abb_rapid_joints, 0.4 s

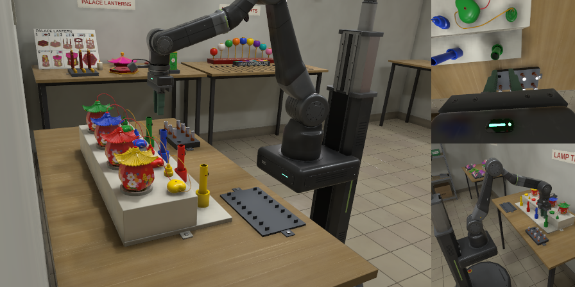R joints 11 34 77 0 69 -10, 559 -164 133, 1 0 -100, -3 -100 0, 24. Torso joints 365. Base. Camera 977 973 460, -46 -82 -34, -88 48 5
MoveAbsJ [11.1,33.7,76.9,0.1,68.6,-9.7], vmax, fine, tool0;
g_MoveTo 24.4;
Set_torso [365.1];
Set_base [0.0,0.0,0.0];

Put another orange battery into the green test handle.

MoveAbsJ [15.2,30.8,88.1,0.2,61.0,-13.8], vmax, fine, tool0;
